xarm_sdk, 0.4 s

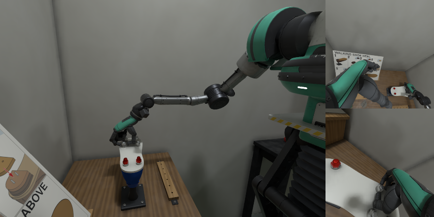R 529 -384 168, -1 -1 -100, 100 -3 -1, 12, tips 18 28 106, 17 67 108, 6 43 73, -9 40 63, -22 40 57. L 498 30 646, -4 -73 -68, -93 -22 29, 96, tips 15 12 123, 21 -106 124, 4 -106 125, -13 -107 122, -28 -104 102. Base. Camera 514 262 494, -23 -94 -24, -97 23 2
right.set_servo_cartesian([528.6, -384.5, 168.1, -179.2, 0.6, 88.0])
right.set_gripper_position(110)
right.move_thumb(17.6, 27.6, 106.0)
right.move_index(17.2, 66.6, 107.9)
right.move_middle(5.9, 43.5, 73.0)
right.move_ring(-9.4, 39.6, 62.6)
right.move_little(-21.9, 40.0, 56.6)
left.set_servo_cartesian([497.8, 29.9, 645.9, 156.7, -42.3, -60.2])
left.set_gripper_position(850)
left.move_thumb(15.0, 12.0, 123.1)
left.move_index(21.1, -105.6, 124.2)
left.move_middle(3.9, -106.2, 125.3)
left.move_ring(-12.6, -106.9, 121.5)
left.move_little(-28.1, -104.4, 102.2)
base.move(0.0, 0.0, 0.0)

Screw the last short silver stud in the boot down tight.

right.set_servo_cartesian([531.1, -386.8, 168.5, -179.1, -0.1, 134.4])
right.move_thumb(17.8, 27.7, 105.6)
right.move_index(16.9, 66.5, 107.8)
right.move_middle(5.8, 43.8, 73.5)
right.move_ring(-10.4, 40.4, 66.3)
right.move_little(-20.9, 39.0, 59.9)
left.set_servo_cartesian([498.1, 30.2, 645.7, 156.7, -42.3, -60.2])
